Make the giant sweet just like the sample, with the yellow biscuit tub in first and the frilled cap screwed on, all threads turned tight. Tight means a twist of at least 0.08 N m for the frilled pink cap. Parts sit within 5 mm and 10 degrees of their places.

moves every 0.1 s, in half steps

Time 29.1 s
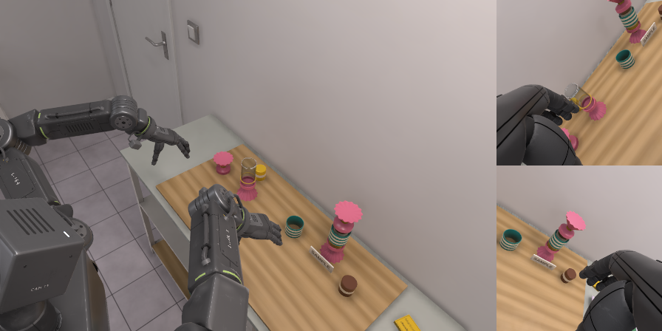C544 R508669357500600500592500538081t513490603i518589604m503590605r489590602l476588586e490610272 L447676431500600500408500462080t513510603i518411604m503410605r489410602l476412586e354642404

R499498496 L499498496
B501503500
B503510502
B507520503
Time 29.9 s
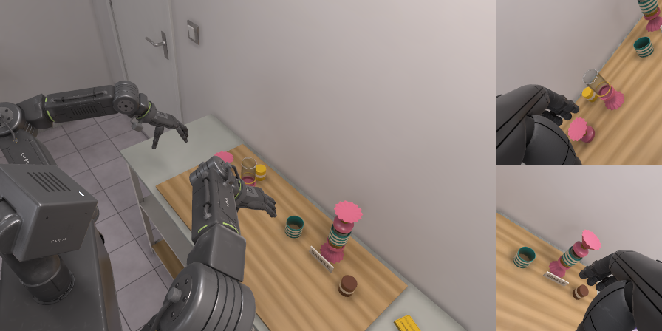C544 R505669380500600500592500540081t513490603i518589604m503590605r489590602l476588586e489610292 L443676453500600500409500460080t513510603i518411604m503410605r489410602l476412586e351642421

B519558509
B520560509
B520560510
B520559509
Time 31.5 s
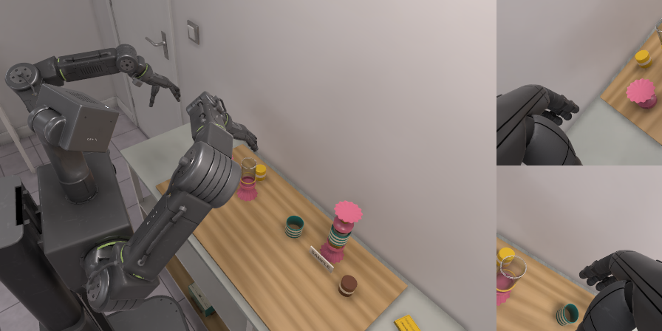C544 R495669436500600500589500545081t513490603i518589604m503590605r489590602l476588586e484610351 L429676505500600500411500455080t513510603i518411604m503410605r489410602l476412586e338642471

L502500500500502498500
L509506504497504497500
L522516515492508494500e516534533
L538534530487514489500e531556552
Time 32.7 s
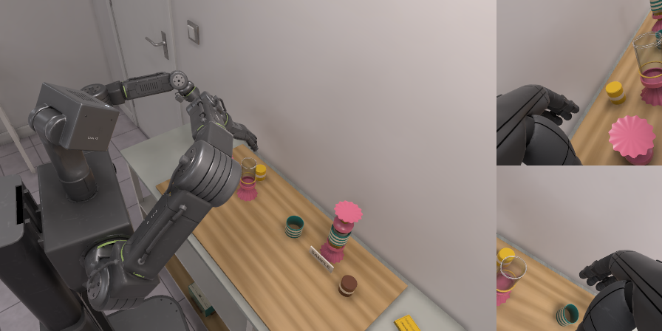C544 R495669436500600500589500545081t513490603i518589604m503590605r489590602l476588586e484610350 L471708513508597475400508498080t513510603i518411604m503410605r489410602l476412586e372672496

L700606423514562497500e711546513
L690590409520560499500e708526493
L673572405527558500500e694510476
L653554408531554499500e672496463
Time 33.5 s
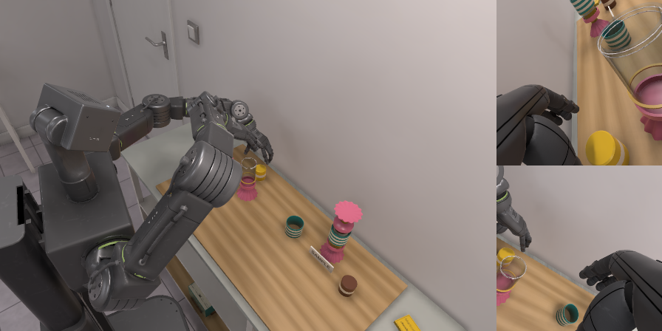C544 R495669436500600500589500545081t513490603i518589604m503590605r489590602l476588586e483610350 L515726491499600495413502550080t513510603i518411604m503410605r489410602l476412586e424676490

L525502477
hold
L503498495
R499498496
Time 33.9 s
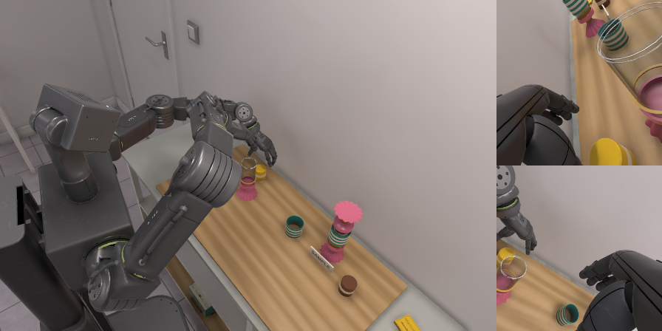C544 R495669436500600500589500545081t513490603i518589604m503590605r489590602l476588586e483610350 L518727489500600500416500554080t513510603i518411604m503410605r489410602l476412586e428675489

hold
hold
hold
hold
L497496495
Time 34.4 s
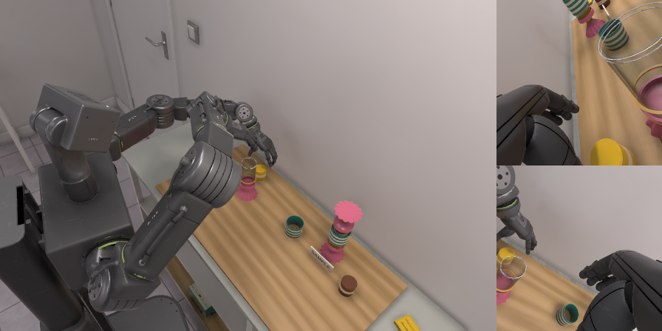C544 R495669436500600500589500545081t513490603i518589604m503590605r489590602l476588586e483610350 L519727489500600500416500554080t513510603i518411604m503410605r489410602l476412586e428675489

hold
hold
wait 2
L500506498t500497501i500504501m500504500r500504500l500503502
L502518500t500491501i500509501m500509500r500510500l500507504
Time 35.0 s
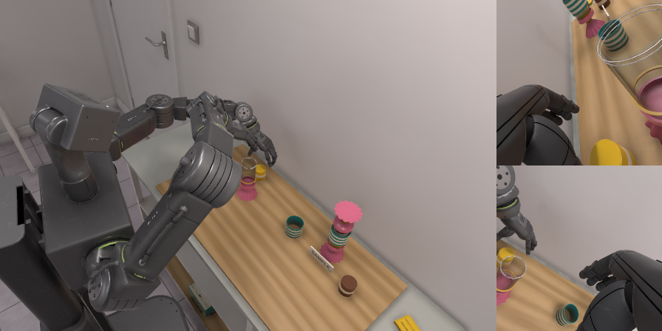C544 R495669436500600500589500545081t513490603i518589604m503590605r489590602l476588586e483610350 L518727489500600500416500554080t513510603i518412605m503411605r489411602l476413586e428675489

L502536501t500496501i500504501m500501500r500506500l500504502
L505550503t500492502i500503501m500503500r500506500l500505502
L503558503t500497500i500503500m500504500
L502558501m500505500r500504500l500502501
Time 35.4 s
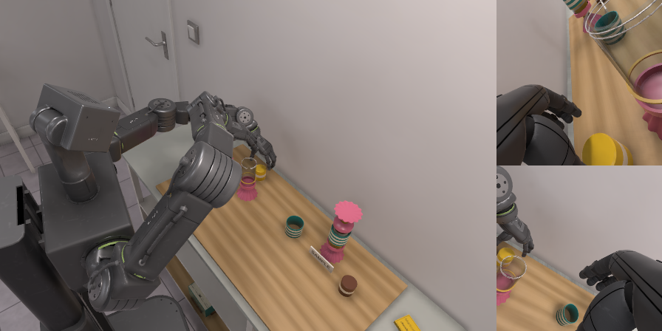C544 R495669436500600500589500545081t513490603i518589604m503590605r489590602l476588586e483610350 L519734489500600500416500554071t513502606i518419606m503417605r490420602l477422590e429679487

L500552500m500505500l500499500
L498544499t500498499i500502499
L498532499t500498500i500501500
L499522496t500499500
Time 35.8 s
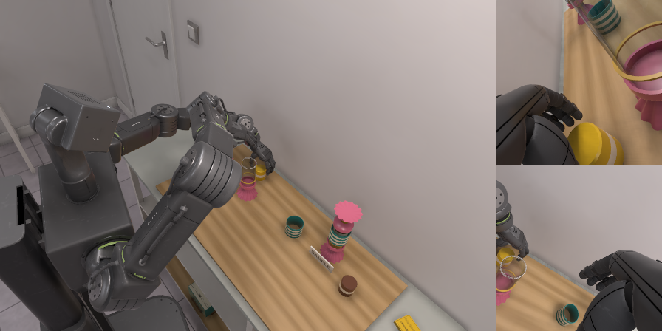C544 R495669436500600500589500545081t513490603i518589604m503590605r489590602l476588586e483610350 L519741490500600500416500554064t513499605i518422605m503422605r490422602l477421590e431683486

hold
hold
hold
hold
R509508479t500502501i500498501m500497500r500497500l500498501 L498498499t500498500i500502500m500503500r500503500l500503501
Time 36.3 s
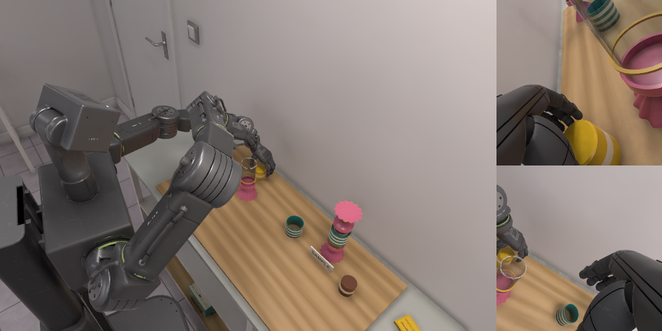C544 R495669436500600500589500545081t513490603i518589604m503590605r489590602l476588586e483610350 L520743490500600500416500554064t513499605i518422606m503422605r490422602l477421590e431684485

R525520457t500508501i500492501m500492500r500492500l500494503 Lt500493500i500507500m500508500r500508500l500508501
R547538429i500492501m500498500r500494500l500496502 Lt500489500i500511500m500512500r500512500l500512501
R564550408t500507502i500496501m500497500r500493500l500495503e542514426 L500498498t500489500i500511500m500512500r500512500l500511500
R578560397500502500500t500502500i500499500m500498500r500499500l500503499e546520417 Lt500490500i500511500m500511500r500510500l500504500
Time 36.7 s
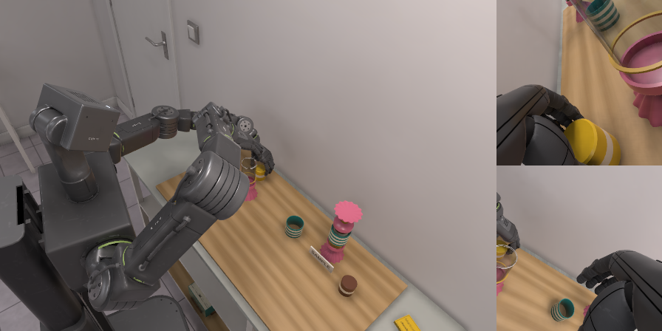C544 R501673428500600500589500545073t513497605i518581606m503585605r490582602l476583588e488611343 L519743490500600500416500554044t513490605i518432606m503433605r490433602l477434592e431684485

R584564395t500504500i500496500m500495500r500496500l501500500e545526413 Lt500496500i500505500m500502500r500505500l500504500
R588568396t500501499i500497499m500495500r500497500l500498501e547534415 L498496499t500499499i500500499r500503500
R593568399i500500499m500499500l500497501e547544415 L498492499t500493499i500502499m500501499
R595570401498502500500t500504500i500499500m500498500l500496502e557566410 L498472499t500488498i500505499m500503499
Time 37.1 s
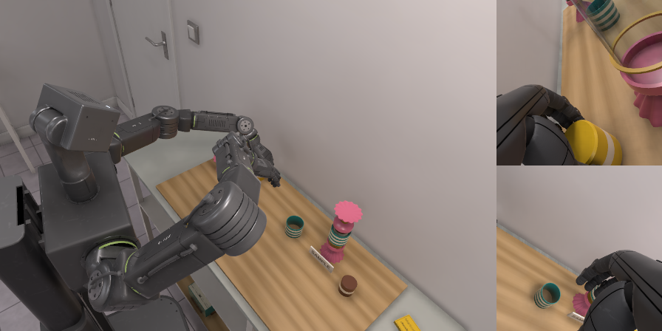C544 R515684412500600500590500544067t513500605i518578605m503580605r490579602l477581589e495615329 L520743490500600500416500554043t513490604i518434605m503434606r490439602l477437592e431684485

R598568404t500501500i500499500m500498500l500501500e560586409 L497446497
R601570408t500504500i500496500m500498500l500499501e560600409 L497408495500498500500t500487499i500508499m500506499r500502500l500502500e491452514
R604570411500502498500t500499500i500499500m500498500e553606413 L496378493r500503500l500503500e488436517
R607572413i500501500m500499500 L493358487t501488499
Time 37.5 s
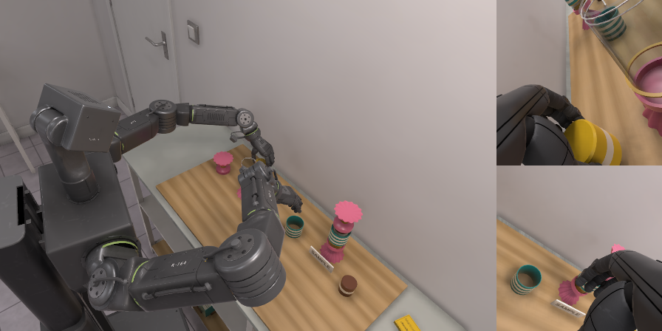C544 R530694398499600500590501544062t513503605i518576605m503578605r490578602l477580590e504629314 L519732490500600500415500553041t513488605i518435605m503434605r490441602l477439592e429678488

R607572417e529594431 L489350482500498500500i499508499
R610572420500502498500e521588443 L484348475
R611572424 L477352464
R615574429 L467362448500498500500
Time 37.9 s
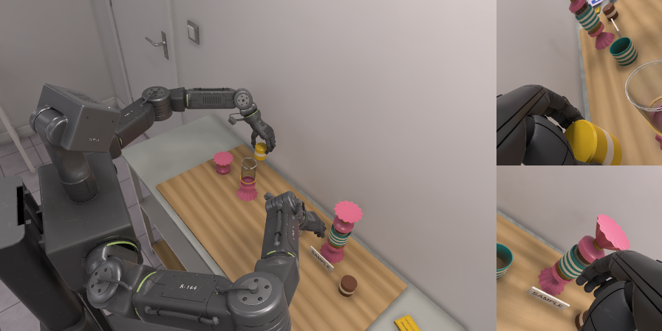C544 R548706386500600500590500543064t513501605i518578605m503578605r490578602l477579590e507643304 L518709487500600500415500552041t513488605i518435605m503435605r490442602l477440592e425667490

R616574433500502500500e514570482 L456378428e463442515
R616576437e517568496 L445412408498498500500e454454515
R615576441500504498500 L438450396498498500500e450468516
R615580448 L445494406
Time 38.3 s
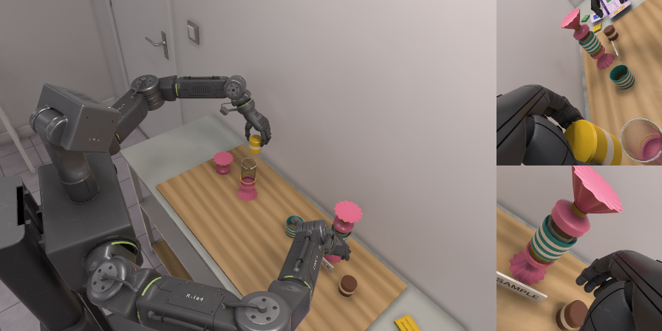C544 R566718376499600500590501543064t513501605i518578605m503578605r490578602l477579590e510653302 L511693474500600501414500551041t513488605i518435605m503435605r490442602l477440592e418659493

R611580455 L456522430
R593576467 L474528459
R569564479
R541542490
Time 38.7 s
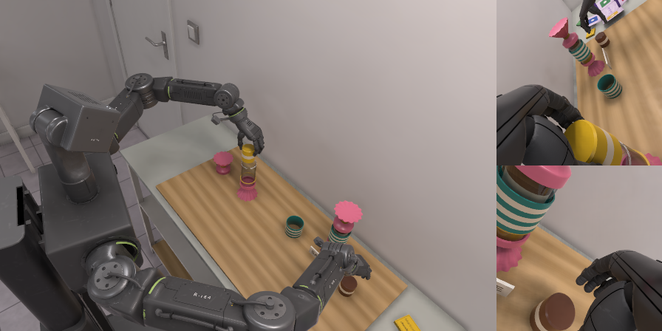C544 R580729370499600499591501542064t513501605i518578605m503578605r490578602l477579590e512661307 L506696466500600500414500551041t513488605i518435605m503435605r490442602l477440592e414659494

hold
hold
hold
hold
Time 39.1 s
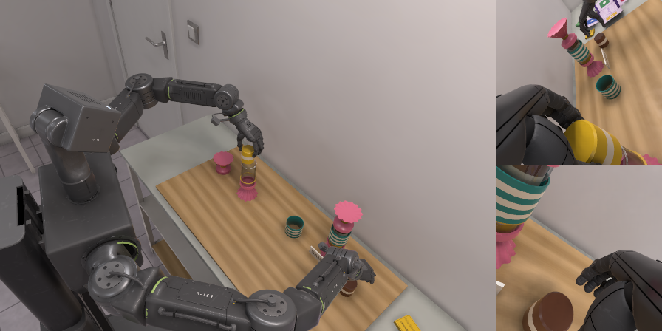C544 R584733369500600499591500542064t513501605i518578605m503578605r490578602l477579590e513663308 L505697465500600500414500551041t513488605i518435605m503435605r490442602l477440592e414659494

hold
hold
hold
L498500500
R496496499
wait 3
R497512503 L501510504504500499500
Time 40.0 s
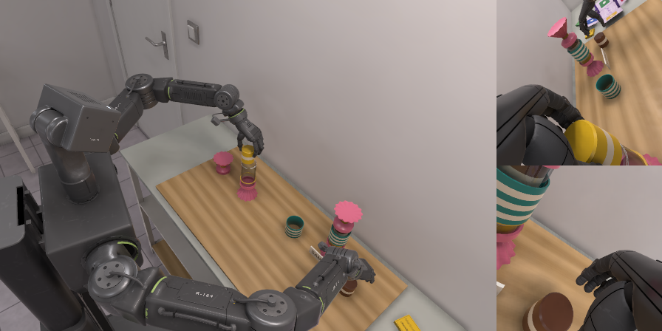C544 R584732369500600500591500542064t513501605i518578605m503578605r490578602l477579590e513663308 L506697466500600500414500551041t513488605i518435605m503435605r490442602l477440592e414660494

R499526506 L504522509508500498500
R500544508 L504538509
R501550506e506524525 L503548505t499487498
R499548504e505522521 L500552502
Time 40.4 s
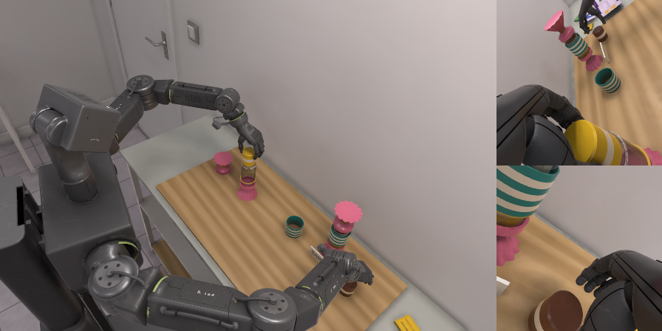C544 R584738370500600500591500542064t513501605i518578605m503578605r490578602l477579590e514666310 L506702467501600503414499551041t513488605i518435605m503435605r490442602l477440592e414661494

R498538500e505518519 L498548500
R496524501 L496532499
L496518499
hold
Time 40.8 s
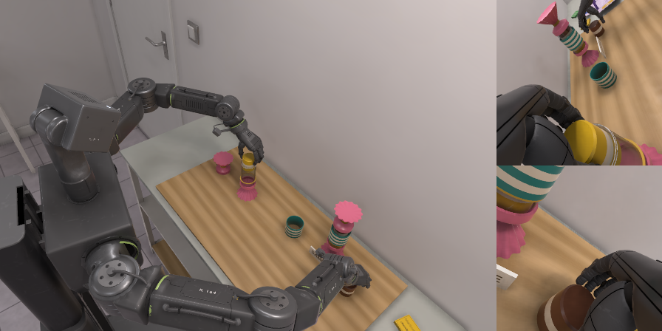C544 R584743371500600499591500542064t513501605i518578605m503578605r490578602l477579590e514668312 L506708467501600503414499551041t512488605i518435605m503435605r490442602l477440592e414664495

hold
hold
R498498499 Lt501487498
Rt500502500i500497500m500497500r500497500l500499501 Lt501490499i500505500m501504499
Rt500507500i500491500m500492500r500492500l500494502 L498498499500498500500t500497500i500502500m500502500
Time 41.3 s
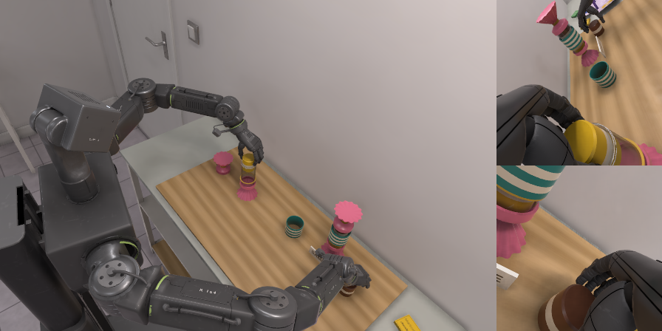C544 R584743371500600500591500542064t513501605i518578605m503578605r490578602l477579590e514668312 L506708467501600503414499551041t512488605i518435605m503435605r490442602l477440592e414664495

Rt500511500i500488500m500488500r500488500l500489502 Lt500501500i500499500m500499500r500499500l500499500
Rt500511500i500488500m500488500r500488500l500488501 Lt500501500m500499500r500498500l500498500
Rt500510500i500493500m500490500r500490500l500492499 L498496500t500502500i500498500m500498500r500497500l500497500
Rt500501500i500501500m500498500r500495500 L498492500t500502500i500498500m500498500r500497500l500497500
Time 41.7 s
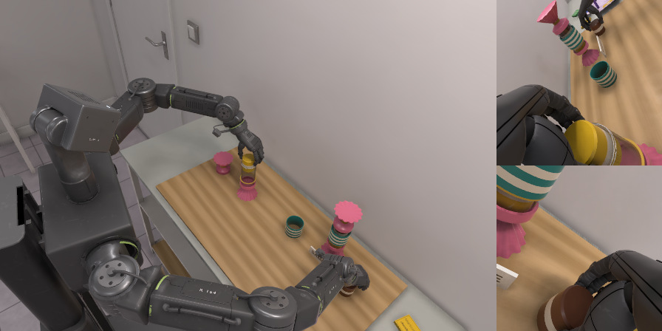C544 R584743371500600500591500542042t513510605i518565605m503565606r490564602l477564593e514668312 L506708467501600503414499550045t512490605i518433605m503433606r490440602l477439592e414664495

R498498499t500503500i500499500r500497500l500498499 L498488500t500505500i500494500m500494500r500493500l500493500
R498496499t500508499i500496499m500499499 L498478499500494500500t500509500i500489500m500490500r500486501l500483498
R498492499t500512498i500493499m500497499 L496466501500486500500t500513500i500485500m500486500r500479500l500480496
R496474499 L486454512500474498500t500515499i500487500m500483500r500480500l500482494
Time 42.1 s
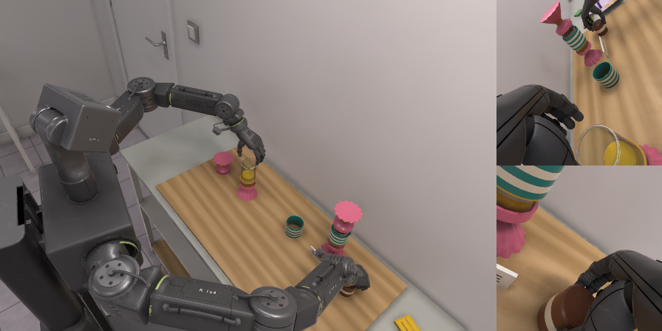C544 R584743371500600499591500542042t513511605i518565605m503566605r490561602l477562592e514668312 L507706467501600503412499548064t512499605i518422606m503423606r490426603l476422590e414663495

R487454499500498500500t501512498i500492499m500494499r500497500l500498500 L475452525500462498500t500511498i500489498r500487499
R459432502500494500500 L462468540500454498500r500492499e451476510
R427420503500490500500l500498500 L454490548498450500500
R397420506500488500500e476450434 L451514553498448500500r500497500
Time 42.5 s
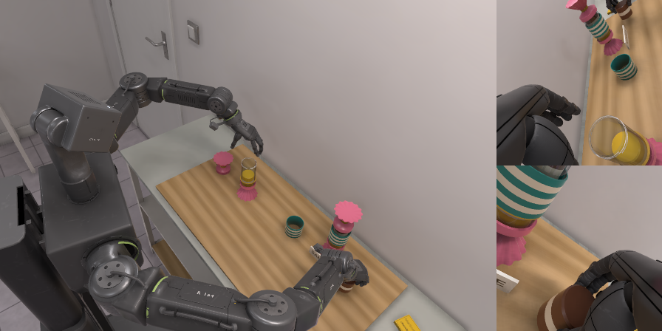C544 R580735371500600499590500544041t513512604i518565605m503565605r490558602l477561592e513663307 L502700472501600503404500528080t512510603i518414605m503411606r489411602l477413586e407659496

R377426511500486500500e471452431 L452528555498448500500
R367434520500486502500e474462443 L453538554500448498500
R364440526500484502500e477468454 L453544552500448498500
R363444537500484502500e483474471 L454550550500448498500
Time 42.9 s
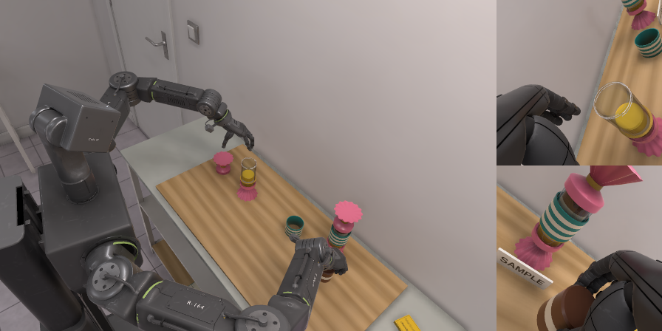C544 R561724373501600500587500550041t513512604i518565605m503565605r490558602l477560592e508657297 L495705481500600502400500500080t512510603i518414605m503411606r489410602l477413586e398660498

R364446543500484502500e488474484 L456552548498448500500
R367448553500484502500e494470501 L458552547498450500500
R370450560500484502500 L459554545498450500500
R375452571500484500500 L459558543500448500500
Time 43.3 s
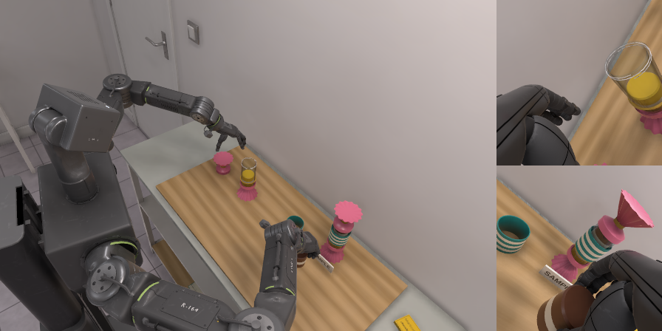C544 R544717380500600500583500556041t513512604i518565605m503565605r490558602l477560592e507652295 L489712487500600501403500476080t512510603i518414605m503411606r489410602l477413586e392663498

R379452579500484500500 L463558542500448500500
R386454589500484500500 L464562539500448500500
R391456596500486502500e517456595 L469562534500450498500
R402458606500486502500e516454607 L475556525500458498500
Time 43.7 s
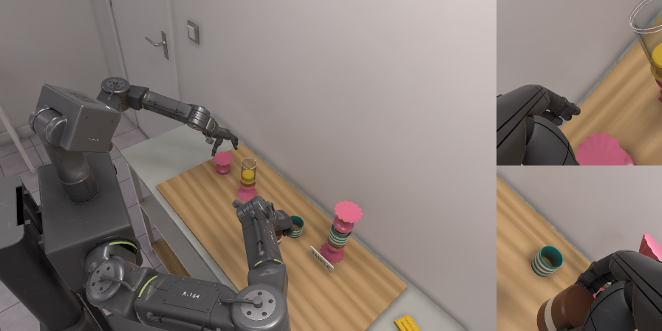C544 R524709394501600500577499563041t513512604i518565605m503565605r490558602l477560592e509647305 L483723495500600500415500448080t512510603i518414605m503411606r489410602l477413586e390667498

R412460612500486502500e510454617 L483546516500466498500
R422460620500484502500 L490528509500478500500
R431462626500484500500
R441464631500484500500 L498504499
